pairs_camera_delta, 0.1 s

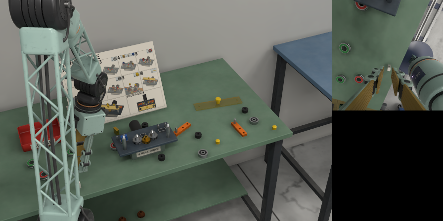R -308 192 1717, -18 85 49, 54 50 -68, 26. Base. Camera 1298, -4 -79 -61

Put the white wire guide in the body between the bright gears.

position x=-13 y=+29 z=+3 rotation rx=-0.9 ry=-2.1 rz=+0.5 grip=+5 | base forward=+0 left=+0 turn_left=+0.0
